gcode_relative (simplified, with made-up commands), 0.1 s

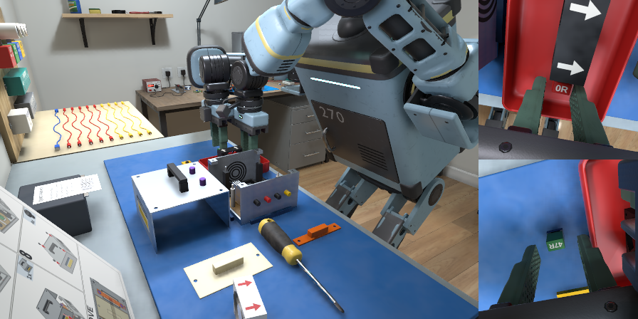R 429 -158 54, -2 1 -100, 0 100 1, 40. L 385 -66 47, 1 1 -100, -2 -100 -1, 27. Base. Camera 768 583 365, -44 -80 -40, -88 48 -1

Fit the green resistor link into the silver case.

T1 G91 G1 X0.0 Y-0.2 Z-3.5
T2 G91 G1 X0.5 Y1.6 Z8.8 A0.1 B0.2 C0.1 S49.6
